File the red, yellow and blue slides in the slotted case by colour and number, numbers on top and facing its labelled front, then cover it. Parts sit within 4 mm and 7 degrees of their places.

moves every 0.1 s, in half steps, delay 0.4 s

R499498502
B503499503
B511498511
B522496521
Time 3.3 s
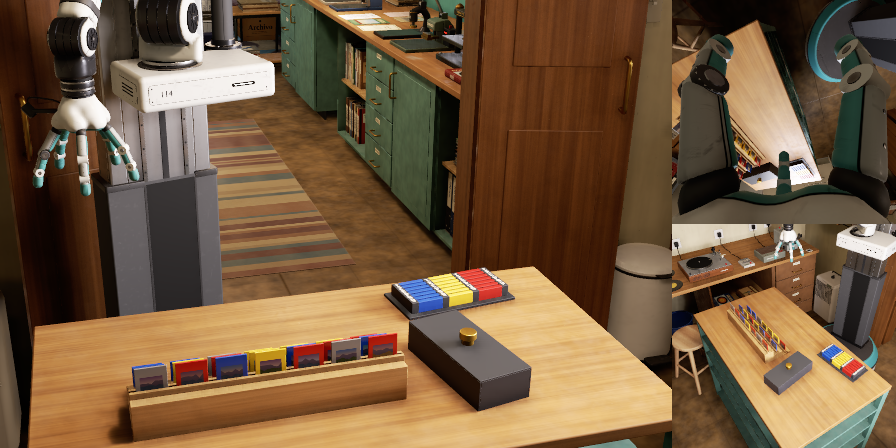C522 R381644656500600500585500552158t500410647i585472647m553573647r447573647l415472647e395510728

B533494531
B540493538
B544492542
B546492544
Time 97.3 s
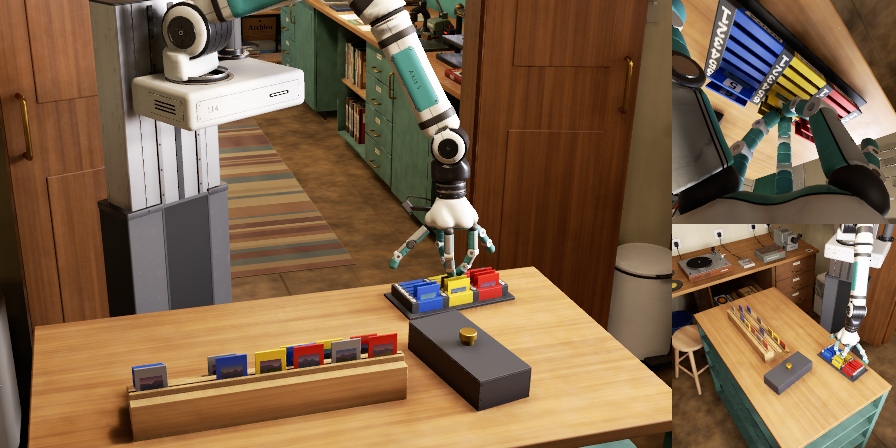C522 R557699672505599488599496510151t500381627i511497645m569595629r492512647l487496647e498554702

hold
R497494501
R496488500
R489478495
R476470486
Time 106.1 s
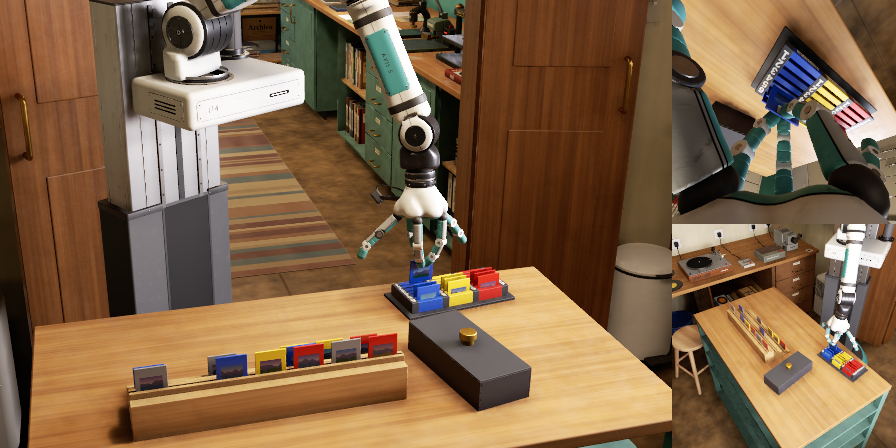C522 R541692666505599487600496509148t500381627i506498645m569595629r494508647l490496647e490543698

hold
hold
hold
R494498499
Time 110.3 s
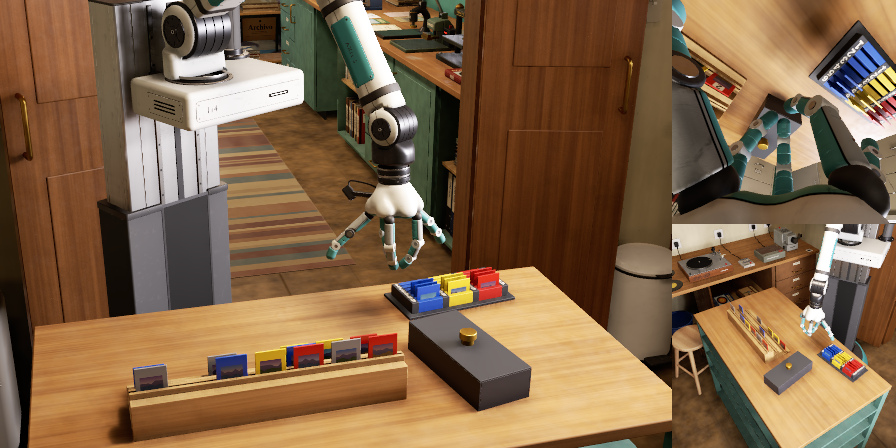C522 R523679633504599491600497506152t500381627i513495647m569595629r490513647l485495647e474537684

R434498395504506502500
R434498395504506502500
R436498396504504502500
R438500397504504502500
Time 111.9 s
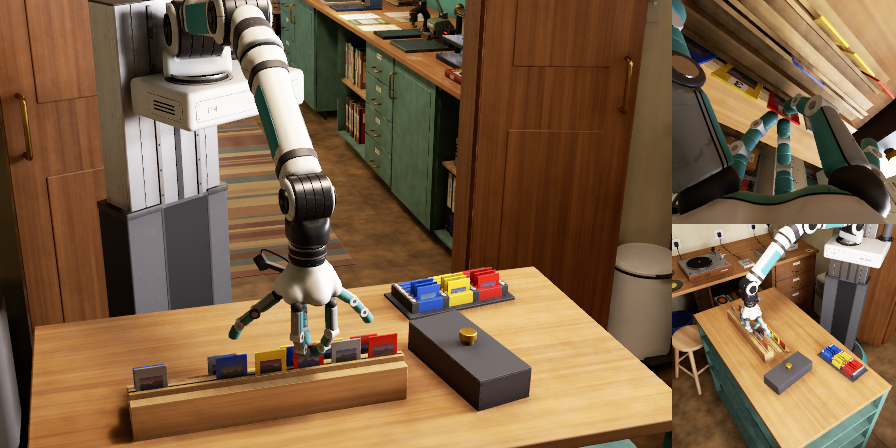C522 R488688574500600500600500498152t500381627i513495647m569595629r490513647l485495647e456570653

hold
R500498504
R502498505
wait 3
Ri497501500r502498500l503501500
hold
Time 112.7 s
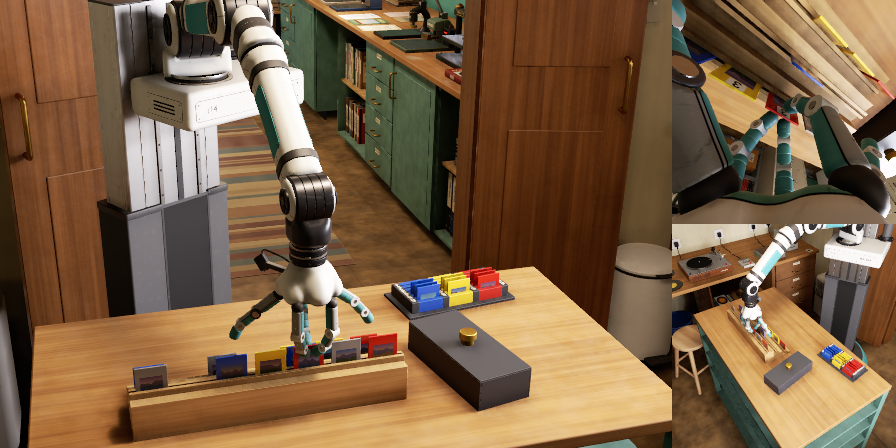C522 R488688574500600500600500498152t500381627i513495647m569595629r490513647l485495647e456570654

Ri496501499r502498500
Ri495502498r502498500l504501499
Ri495502498r502497500l504501499
Ri495502498r502497499l504501499
Ri495502497r503496498l505502498
Ri494502496r503495497l506503497
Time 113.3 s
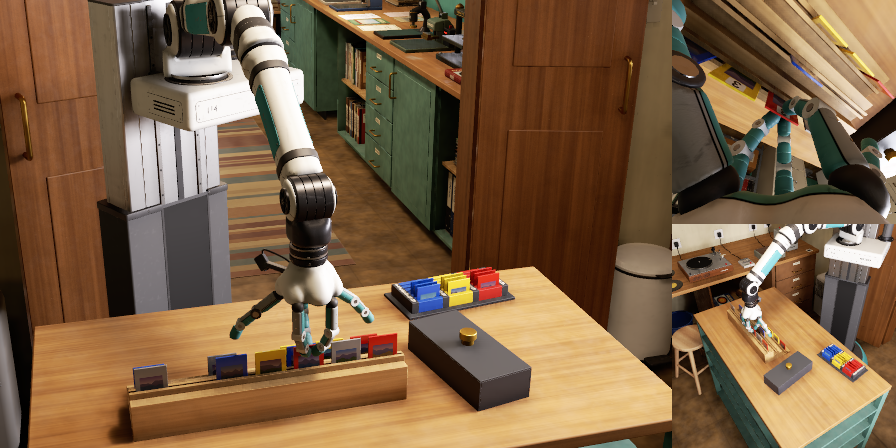C522 R488688574500600500600500498150t500381627i509497646m569595629r492511647l488496647e456570654

hold
Ri494502496l506503496
hold
hold
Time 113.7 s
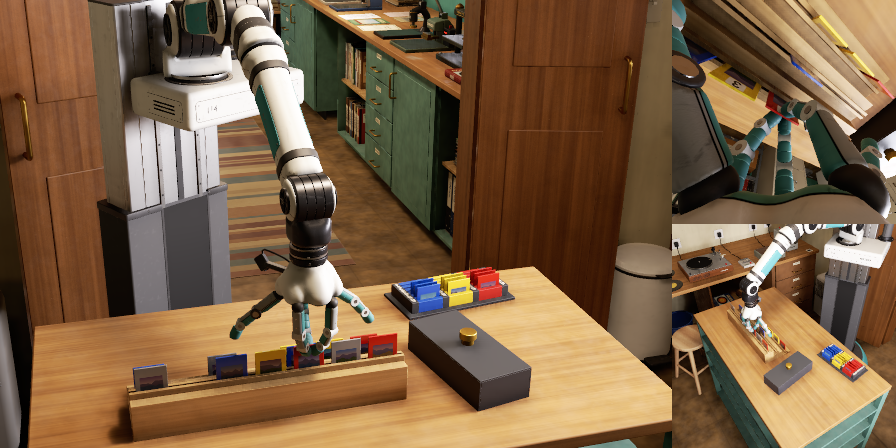C522 R488688574500600500600500498149t500381627i507498645m569595629r494510647l490496647e456570654

R499492502
R499486502
R500474504
R505464512
R522462531
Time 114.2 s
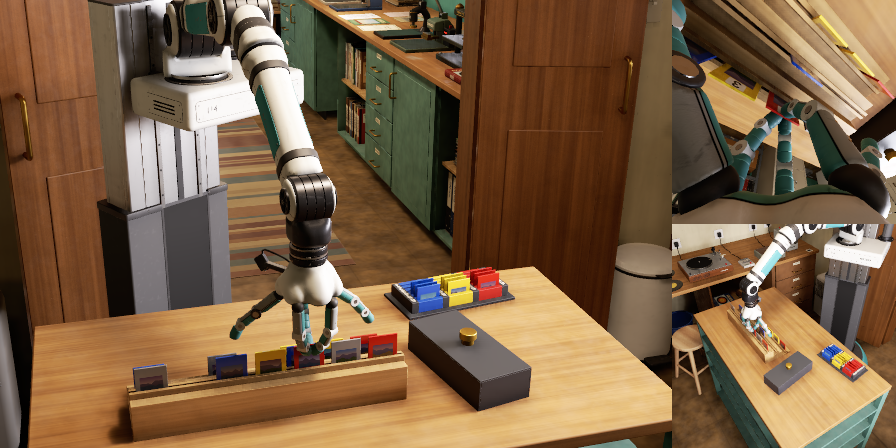C522 R488688574500600500600500498149t500381627i507498645m569595629r494510647l491497646e456570654

R543468558498498499500
R560480580r502494497
R571492594496496498500r502493497
R575498599496496498500
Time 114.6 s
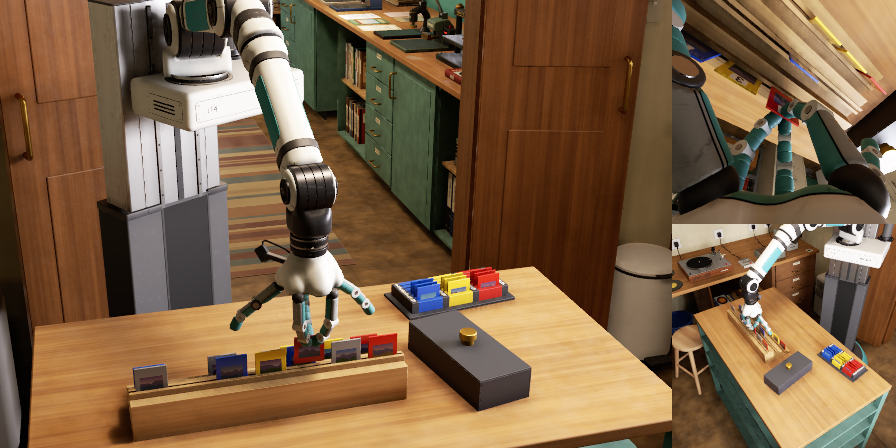C522 R490682575500600500600500498149t500381627i507498645m569595629r494510647l491497646e457563656

R575498599498498499500r502494497
R573498600498498499500r503495497
R573498600496496498500
R575498599496496498500
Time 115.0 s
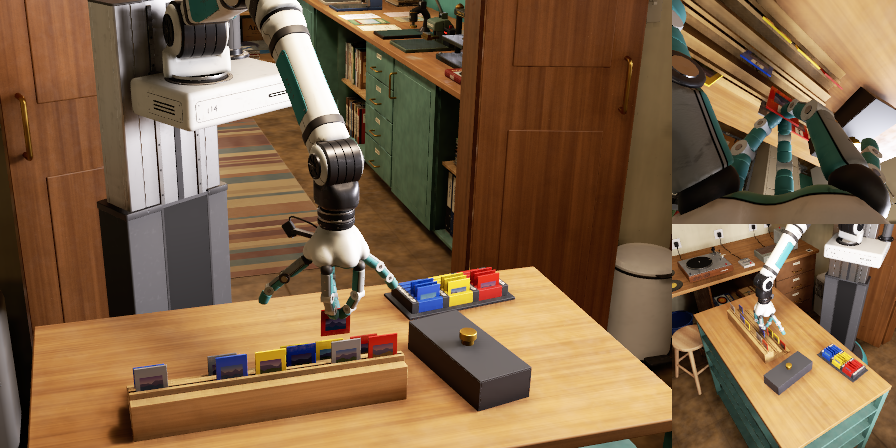C522 R501679591501600498600499499149t500381627i507498645m569595629r494509647l491497646e462553663

R575498599498496499500r503494497
R574498598499496497500
R572498597497498496500r502493497
R572498597496498498500
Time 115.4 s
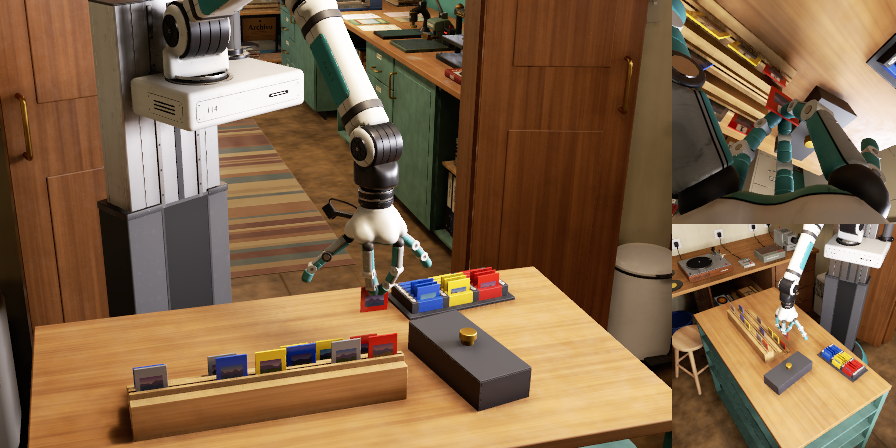C522 R518679613501600495600499502148t500381627i507498645m569595629r494509647l491497646e471545674

R574498598496496498500r501493496
R574498598
R574498598499496497500
R574500598497496496500
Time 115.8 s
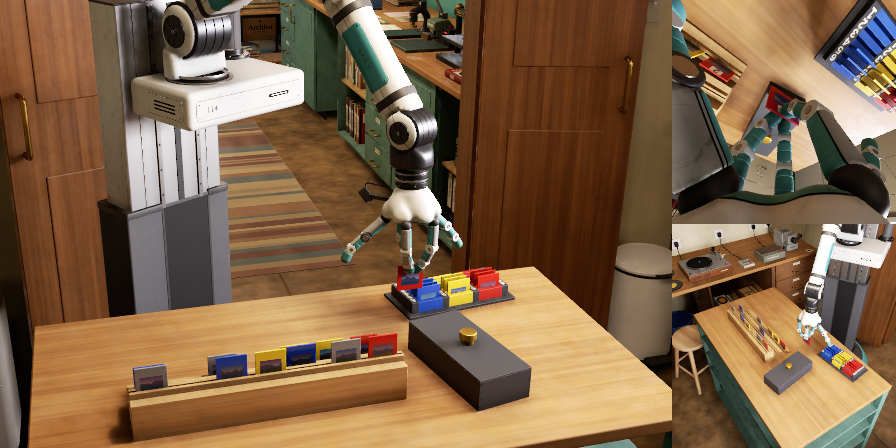C522 R537679638503600492600498504148t500381627i507498645m569595629r494509647l491496646e482542688

R572506597496498498500
R569522593496498498500
R563542584498496499500
R544554558
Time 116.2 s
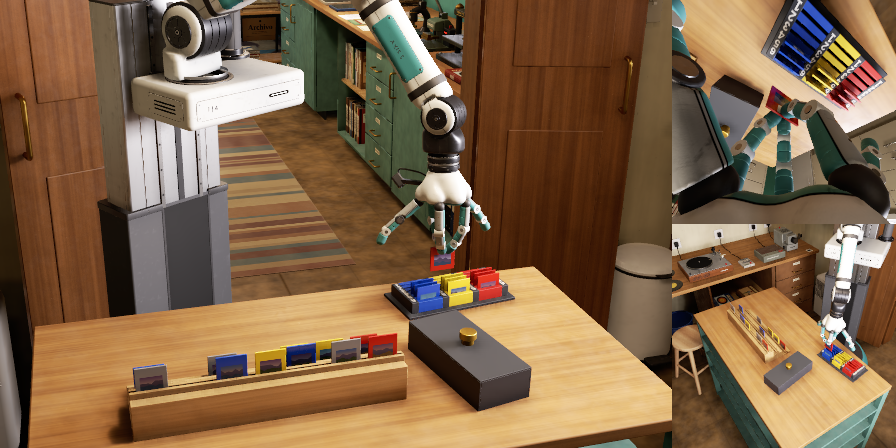C522 R552679657504599490600497507148t500381627i507498645m569595629r494508647l491496646e488542697

R521556533499498497500
R504540513
R498520504
hold
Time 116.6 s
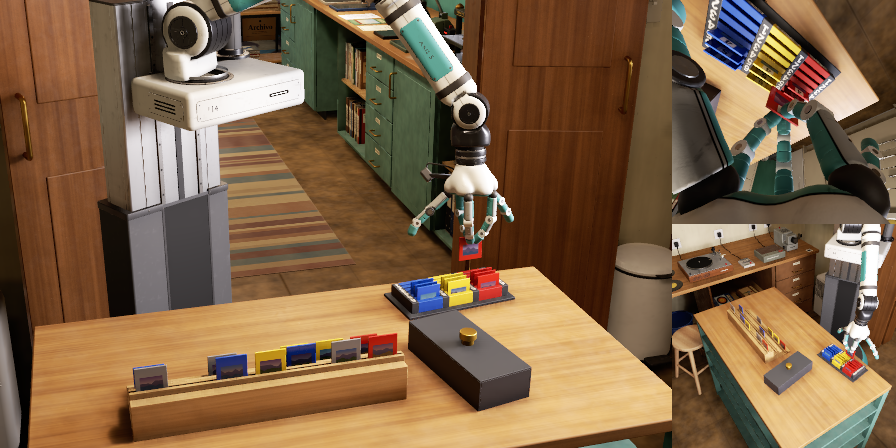C522 R569686679504599487600497509148t500381627i507498645m569595629r494508647l491496646e500551709

R498500499
hold
hold
hold
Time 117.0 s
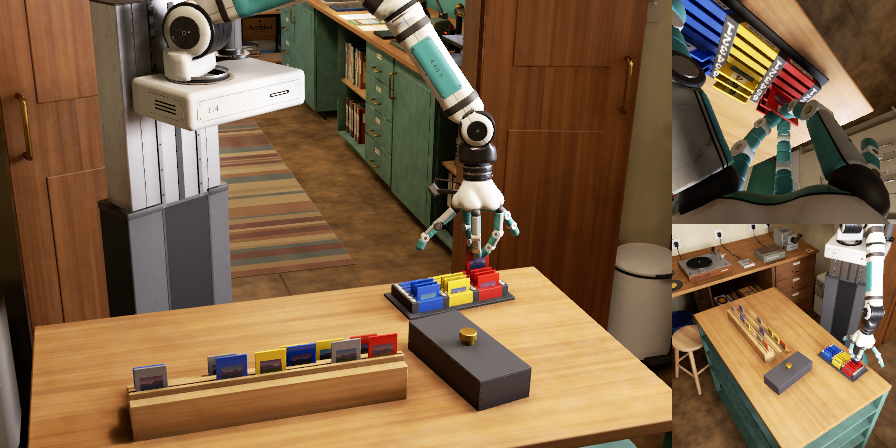C522 R571694682505599487599496510148t500381627i507498645m569595629r494508647l491496646e502556710

hold
hold
R496496498
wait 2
R496498500
hold
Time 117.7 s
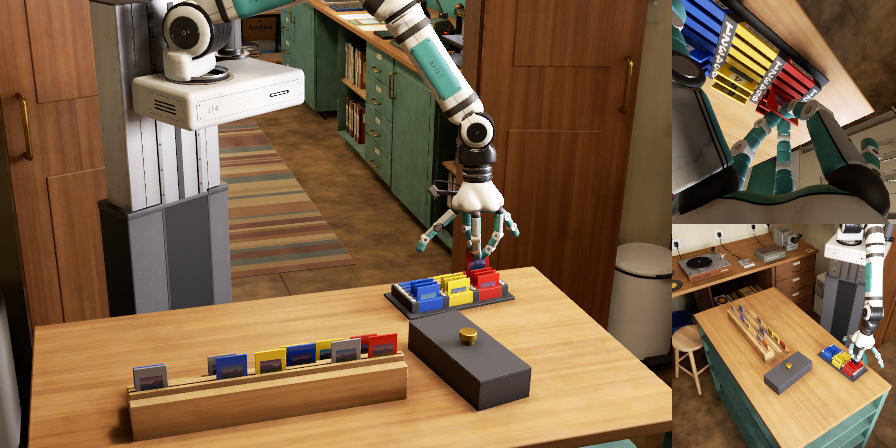C522 R571694682505599487599496510148t500381627i507498645m569595629r494508647l491496646e502556710

hold
R497504501499496502500
R499510502498490504500
R499512502
R498512499
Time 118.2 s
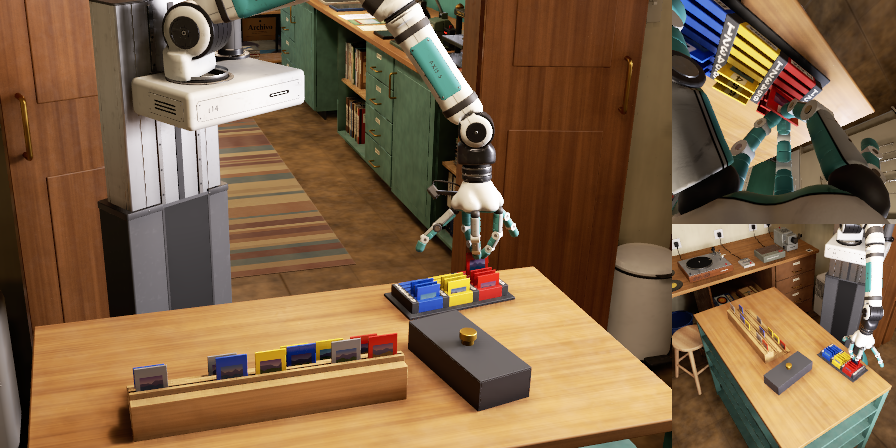C522 R571694682505599487599496510148t500381627i507498645m569595629r494508647l491496646e502556710

R496512498
R498512499
R497506501
hold
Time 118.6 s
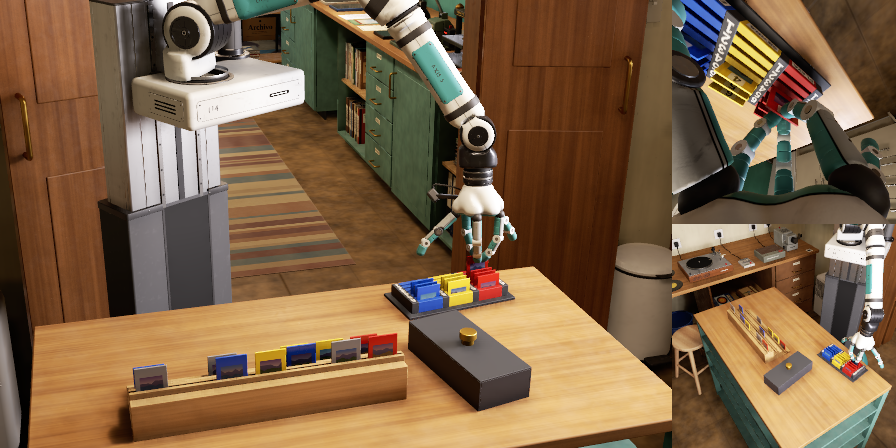C522 R571697682504599486599498514148t500381627i507498645m569595629r494508647l491496646e503558710

hold
Ri503499500r498502500l497500500
hold
Rr498502500l497500500
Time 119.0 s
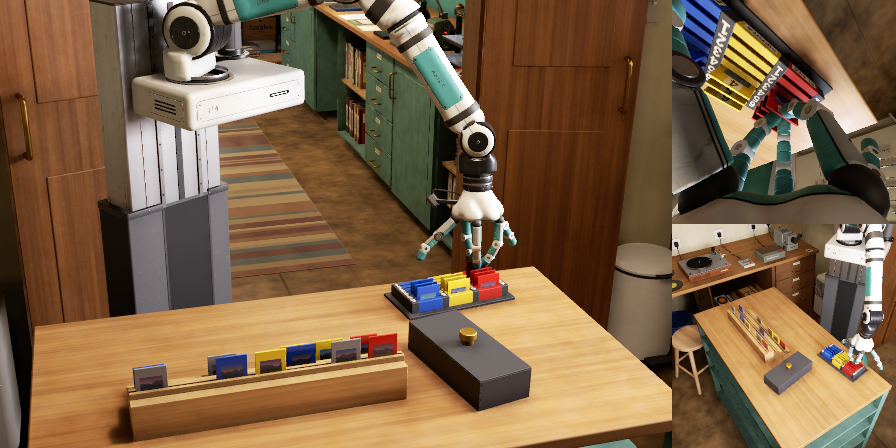C522 R571699682504599486599498514148t500381627i507498645m569595629r494508647l491496646e503560710

Ri503499500r498502500l497500500
Ri503499501r498503500l497499500
Ri504499502r499502500l497499500
hold
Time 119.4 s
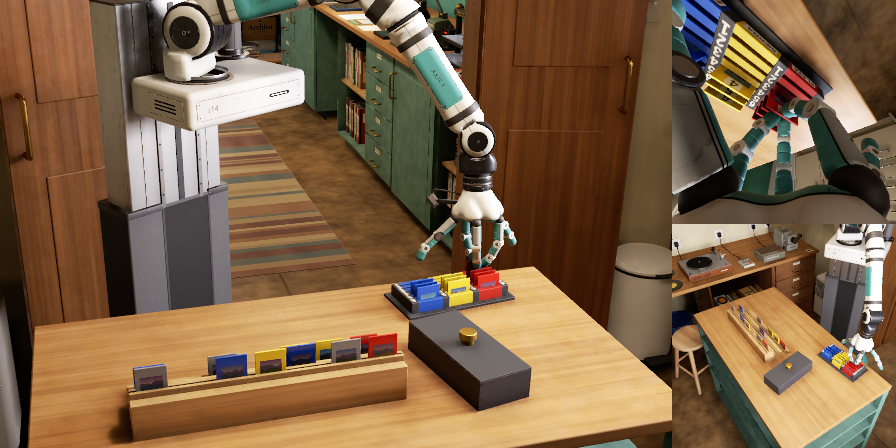C522 R571699682504599486599498514150t500381627i509497645m569595629r492511647l488496646e503560710

hold
hold
hold
hold
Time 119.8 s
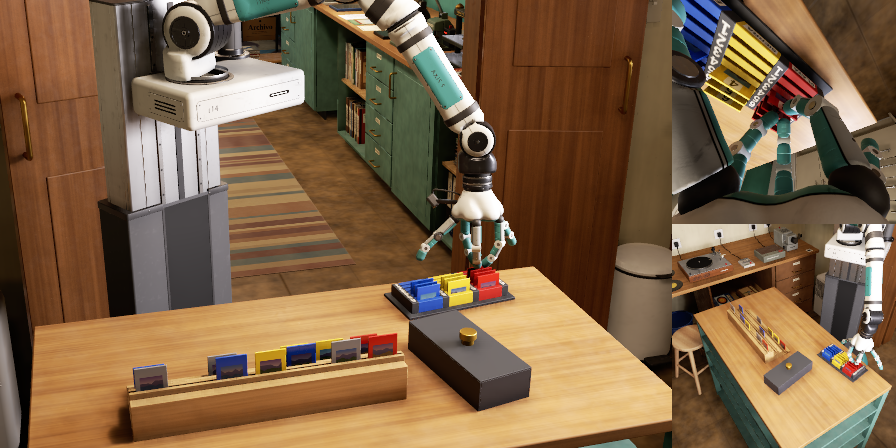C522 R571699682504599486599498514152t500381627i513496646m569595629r491513647l485495646e503560710

R498490499
R496480498
R485460486
R469442468502502501500
R445432441
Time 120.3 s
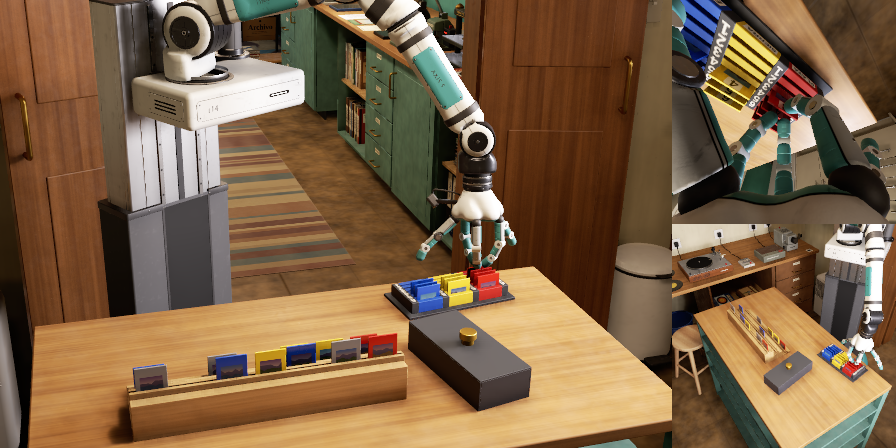C522 R571699682504599486599498514152t500381627i513496646m569595629r491513647l484495646e503559710

R424432419503504499500
R417446408504504500500
R417464408504504502500
R417482408504504502500
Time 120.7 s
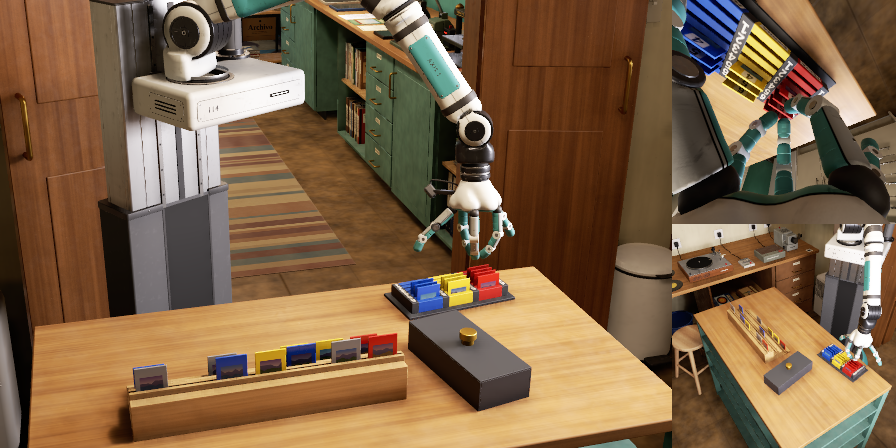C522 R568691679504599487599498514152t500381627i513496646m569595629r491513647l484495646e500553708

R417492406504504502500
R416498406504504502500
R415498407502504501500
R415498407502506501500
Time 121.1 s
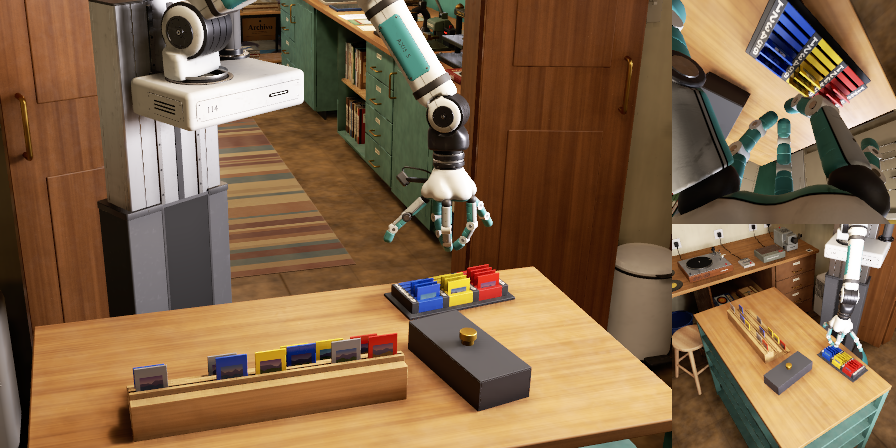C522 R551680659504599489599497511152t500381627i513496646m569595629r491513647l484495646e488541698

R415498407504504502500
R415498407504504502500
R415498407502504501500
R415498407502504501500
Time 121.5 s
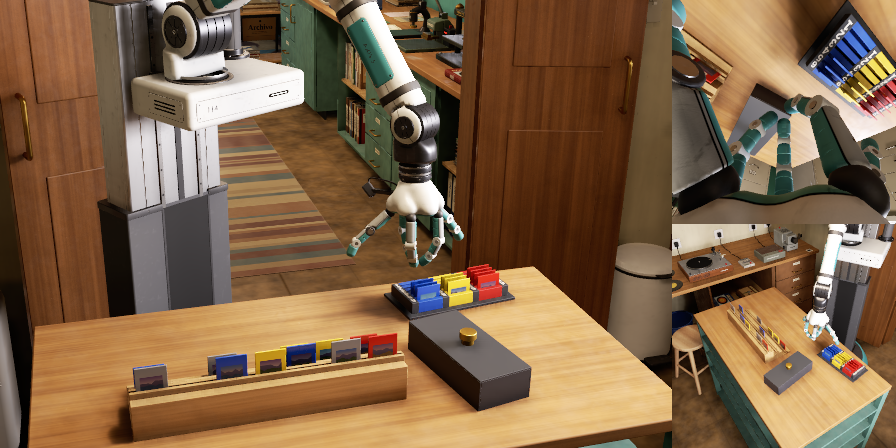C522 R531679636503600492600497507152t500381627i513496646m569595629r491513647l484495646e477540684

R417498408502504501500
R417498408502504501500
R417498408504504502500
R414500409504504502500
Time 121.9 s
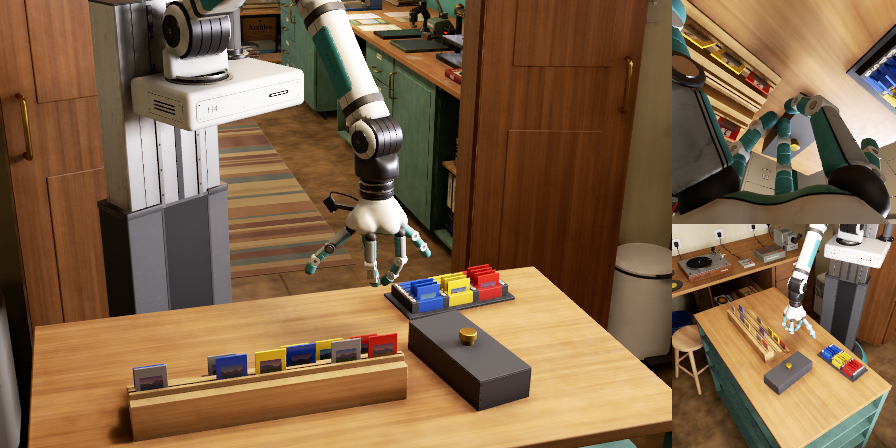C522 R515679617502600495600498505152t500381627i513496646m569595629r491513647l484495646e470542675

R417500408501506503500
R418498409501506503500
R422500415502504501500
R437512434
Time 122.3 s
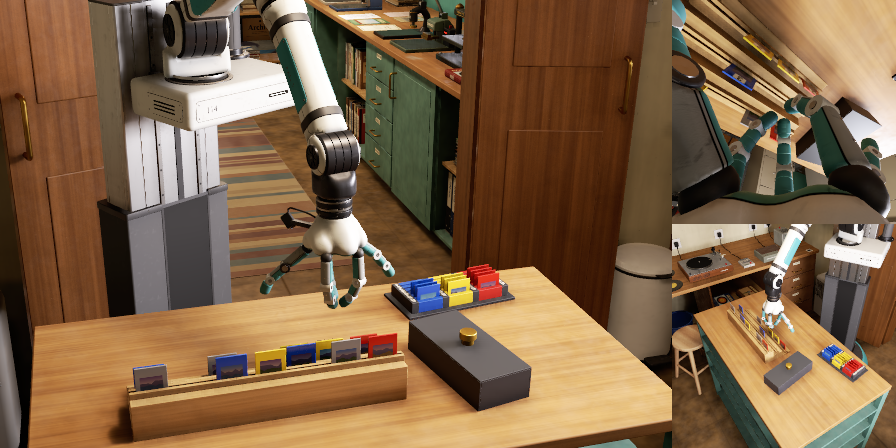C522 R494679594501600498600499501152t500381627i513496646m569595629r491513647l484495646e457550662

R457524456500502500500
R480532478
R494534495
R499524502
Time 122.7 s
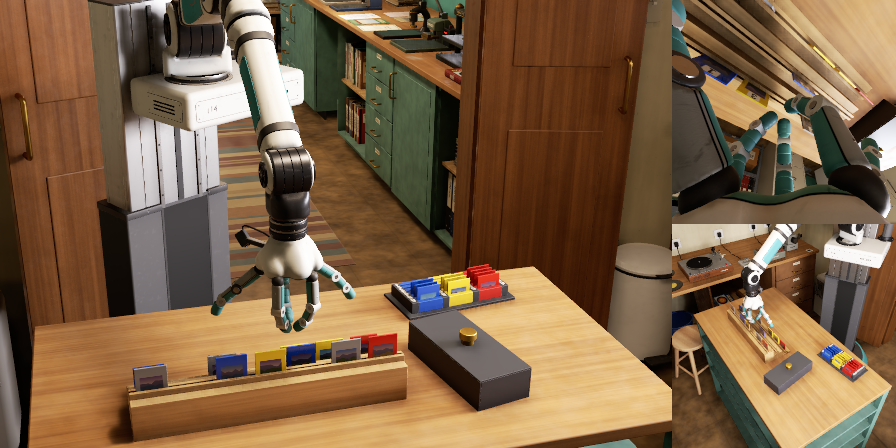C522 R479679576500600500600500498152t500381627i513496646m569595629r491513647l484495646e451558655

R501512503
hold
hold
hold
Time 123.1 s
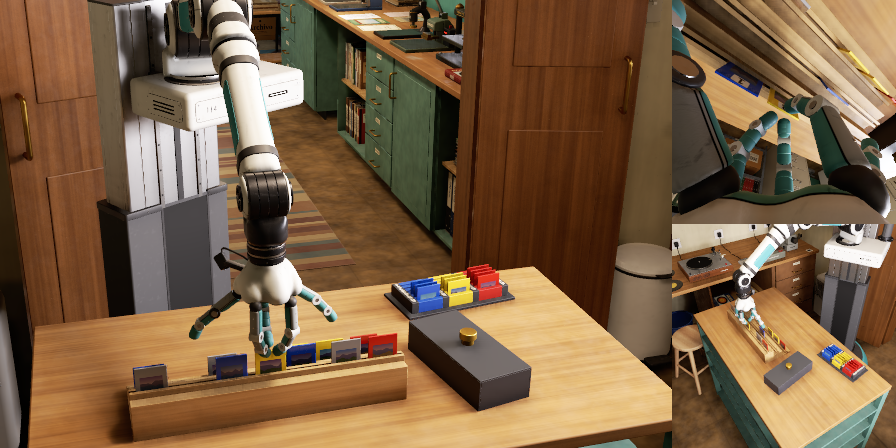C522 R473686569500600500600500497152t500381627i513496646m569595629r491513647l484495646e448568651

R499498502
hold
R500498504
hold
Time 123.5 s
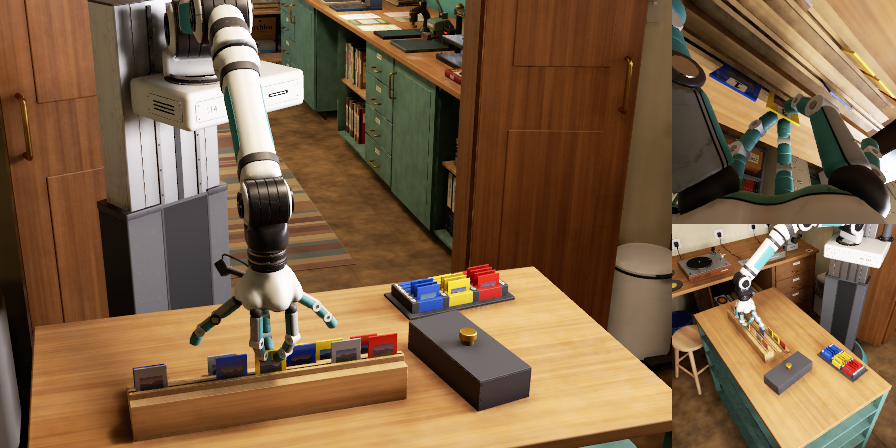C522 R473688569500600500600500497152t500381627i513496646m569595629r491513647l484495646e448569651

R501498503
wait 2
Ri497501500r502498500l503501500
hold
Ri497501499r502498500
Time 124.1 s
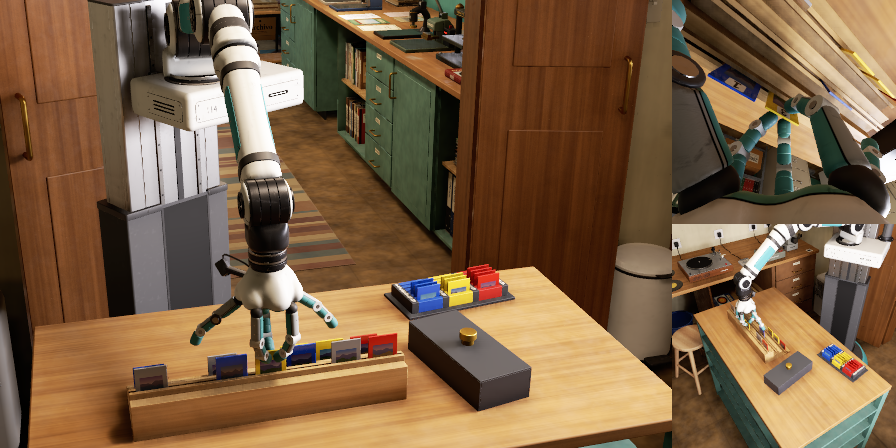C522 R473688569500600500600500497152t500381627i513496646m569595629r491513647l484495646e448569651

Ri496501498r502497500l503501500
Ri495501498l503501500
Rr502497499
Ri496501499r503496498l504501499
Ri496502498r503496498l504502498
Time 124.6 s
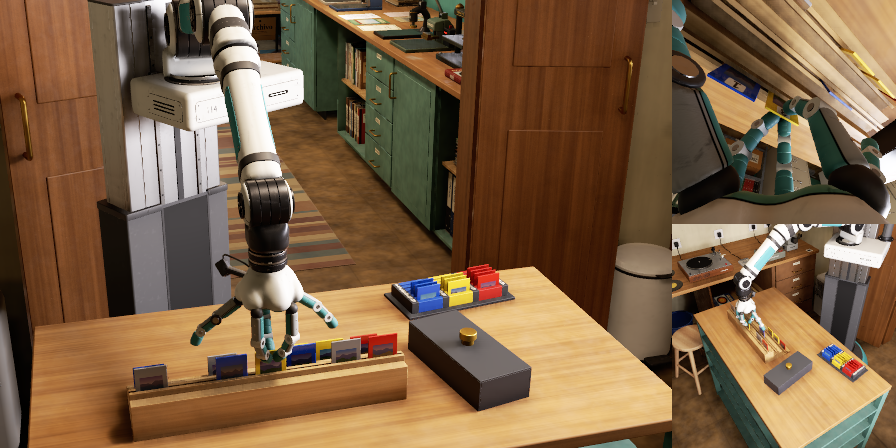C522 R473688569500600500600500497150t500381627i511497646m569595629r492511647l487496647e448569651

Ri495502498r503495498l504502498
Ri494502497r502494497l505502498
Ri494502496
Ri494503496r502493497
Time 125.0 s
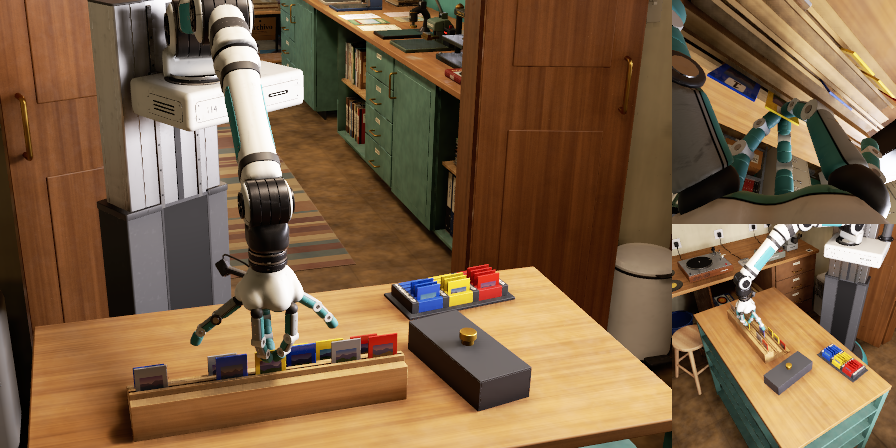C522 R473688569500600500600500497149t500381627i507498645m569595629r494509647l490496647e448569651

Rl506503496
R499494502l506504496
R499488502
R500474504
R505462512
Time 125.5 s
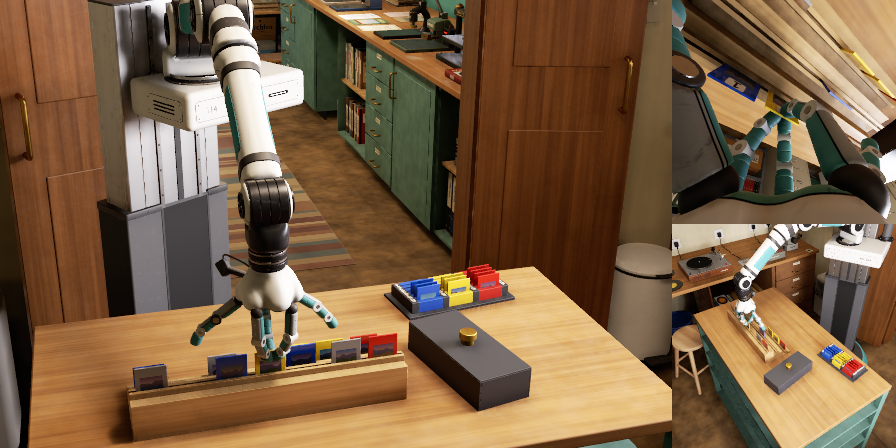C522 R473688569500600500600500497148t500381627i507498645m569595629r494508647l490496647e448569651

R522462531
R542468555498498499500
R561480578
R571490594498496499500
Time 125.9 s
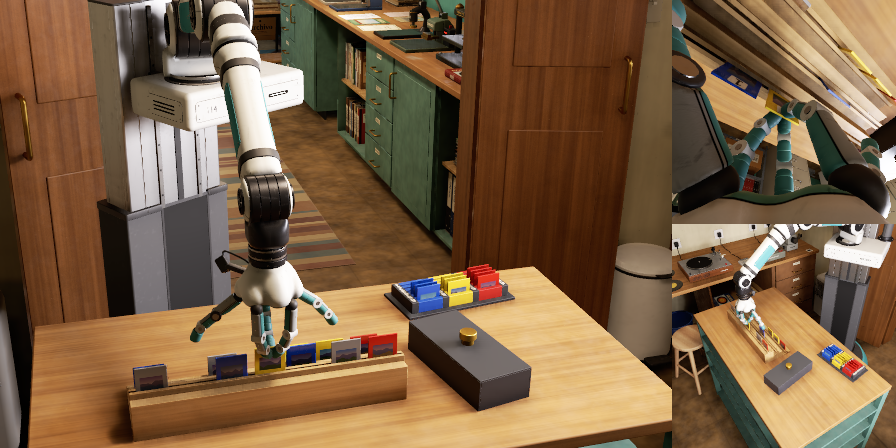C522 R473684570500600500600500497148t500381627i507498645m569595629r494508647l490496647e448565652

R575496599496496498500
R575498599496498498500
R574498598496498498500
R574498598498496499500
